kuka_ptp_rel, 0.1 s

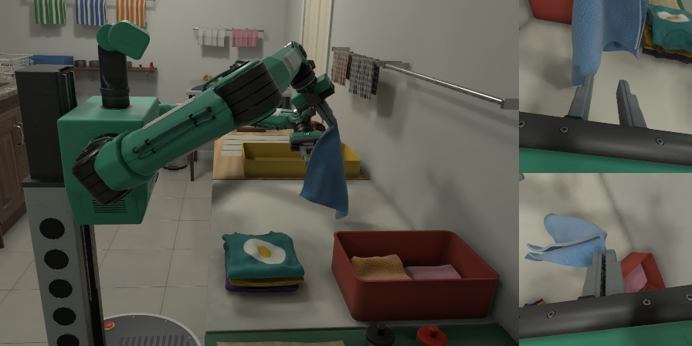R joints 125 25 -98 98 -93 79 1, 640 -41 340, 62 5 -79, 76 -31 58, 3. L joints 83 50 -81 94 -41 51 -65, 636 117 170, 5 -90 -42, -100 -3 -6, 28. Torso joints 504. Base. Camera 315 -1192 610, 11 93 -34, 99 -10 3

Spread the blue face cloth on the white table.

R: PTP_REL {A1 0.33, A2 -1.05, A3 -0.46, A4 -0.69, A5 -0.06, A6 1.44, A7 2.74}
R: GRIP(3.3)
L: PTP_REL {A1 0.03, A2 0.04, A3 -0.04, A4 0.41, A5 -0.05, A6 -0.73, A7 0.67}
